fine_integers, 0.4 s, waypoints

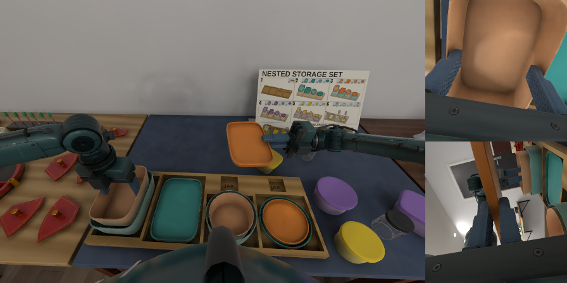R 486 -134 174, -9 100 1, 0 1 -100, 10. L 358 269 89, 1 0 -100, 0 -100 0, 81. Base. Head 3 43. Camera 112 4 516, 73 3 -68, 4 -100 0
48570,-13414,17417,-15611,-710,747,990,35774,26922,8852,-31409,-73,-84,8086,0,0,0,449,7522

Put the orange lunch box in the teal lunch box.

48546,-13440,17434,-15601,-712,747,0,35831,26915,5939,-31497,-69,-114,7086,-16,22,5,430,7522
